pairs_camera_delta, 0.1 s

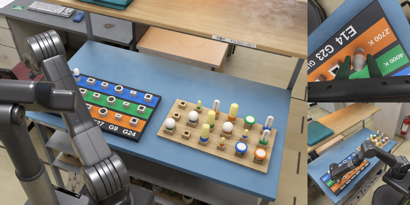R -444 -44 1537, -1 70 71, -59 -58 57, 34. Base. Camera 1997, 1 -70 -71

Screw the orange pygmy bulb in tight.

position x=+0 y=+0 z=+0 rotation rx=-0.1 ry=+0.0 rz=+0.0 grip=-17 | base forward=+0 left=+0 turn_left=+0.0
